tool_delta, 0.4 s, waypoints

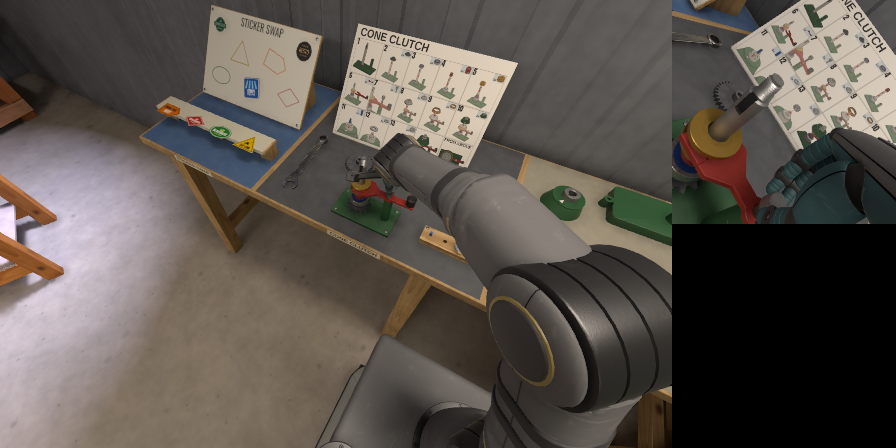R 123 513 437, 5 100 -1, 27 0 96, 10, tips 13 26 105, 18 49 105, 3 50 106. Base. Camera 1459, 0 83 55, 100 0 0

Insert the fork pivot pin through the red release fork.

R501500513500500500490t499513496i499494498m500492496 B500500500
